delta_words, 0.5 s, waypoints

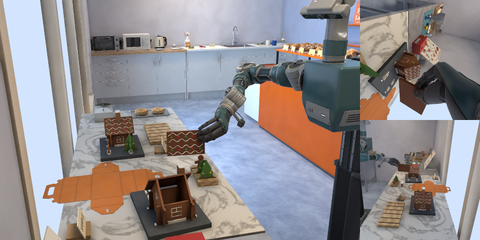R 76 435 1194, -85 49 -18, 24 6 -97, 1, tips 15 39 125, 21 56 127, 4 54 126, -13 50 122, -27 50 109. Base. Camera 630, -1 29 96, 100 2 0

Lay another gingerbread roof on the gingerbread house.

R right 0 tipaway 0 close 1t499522491i499485494m499498499r501496498l500500500 B499549500
